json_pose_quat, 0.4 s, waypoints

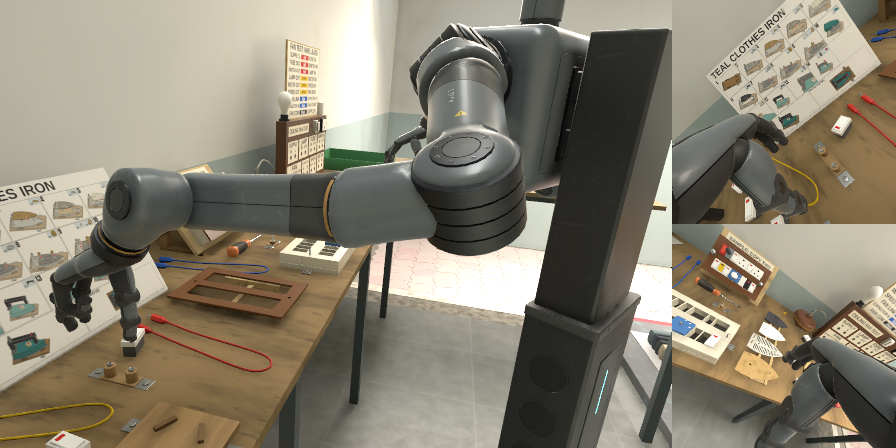R 540 -302 231, -2 0 -100, 94 34 -2, 96, tips 17 -13 122, 29 106 123, 6 107 125, -18 107 121. L 283 643 133, 0 0 -100, -87 -49 0, 72, tips 17 -2 124, 28 -91 125, 6 -91 125, -13 -40 67. Base. Camera -320 778 463, 70 -65 -30, -67 -74 6
{"right": {"position": [0.540, -0.302, 0.231], "rotation": [0.008, -0.573, -0.819, 0.004], "gripper": 0.096, "thumb": [0.017, -0.013, 0.122], "index": [0.029, 0.106, 0.123], "middle": [0.006, 0.107, 0.125], "ring": [-0.018, 0.107, 0.121]}, "left": {"position": [0.283, 0.643, 0.133], "rotation": [0.001, -0.862, 0.506, -0.001], "gripper": 0.072, "thumb": [0.017, -0.002, 0.124], "index": [0.028, -0.091, 0.125], "middle": [0.006, -0.091, 0.125], "ring": [-0.013, -0.040, 0.067]}, "base": [0.000, 0.000, 0.000]}

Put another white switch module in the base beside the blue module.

{"right": {"index": [0.029, 0.106, 0.124], "middle": [0.006, 0.106, 0.125]}, "left": {"position": [0.213, 0.701, 0.105], "rotation": [0.001, -0.863, 0.505, 0.000], "thumb": [0.017, -0.003, 0.124], "middle": [0.006, -0.092, 0.125]}}
